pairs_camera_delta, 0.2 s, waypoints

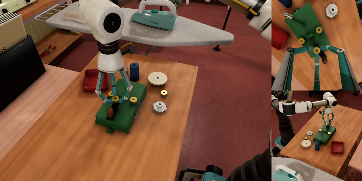R -72 29 671, 1 71 70, 17 69 -71, 21, tips 0 -17 199, 15 10 200, -14 9 199. Camera 598, -1 -71 -70

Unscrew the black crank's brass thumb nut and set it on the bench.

position x=+0 y=-1 z=+0 rotation rx=-0.5 ry=-25.3 rz=-24.2 grip=-14 thumb thumb_x=+0 thumb_y=+11 thumb_z=-3 index index_x=-15 index_y=-11 index_z=-6 middle middle_x=+13 middle_y=-8 middle_z=-5
